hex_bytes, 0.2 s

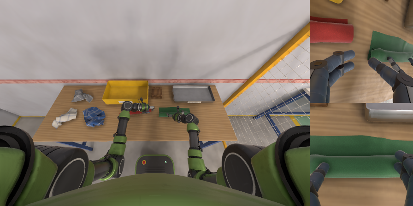R 182 839 412, 0 77 64, 99 -7 9, 118, tips 0 -68 145, 12 67 147, -12 67 146. L -40 785 414, 41 87 26, 89 -45 9, 24, tips 0 21 145, 12 -20 147, -12 -20 146. Base. Head 0 58. Camera 881, 0 85 53, 100 0 0

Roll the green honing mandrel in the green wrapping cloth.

7FE8007B18008008000FD800800800800800800800800800800800800800800800CF2800800800800800800800800800800800800800800
